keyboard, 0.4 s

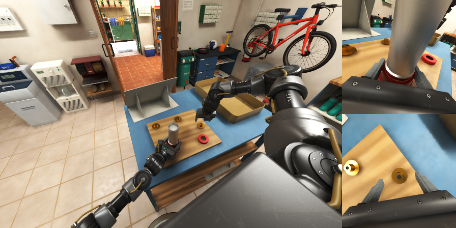R 222 595 570, 1 95 30, 100 0 -1, 85. L 18 618 415, 48 25 84, 87 0 -50, 73. Base. Camera 1506, 0 69 73, 100 0 0

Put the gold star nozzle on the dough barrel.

R> a1 f18 x37 L> x10
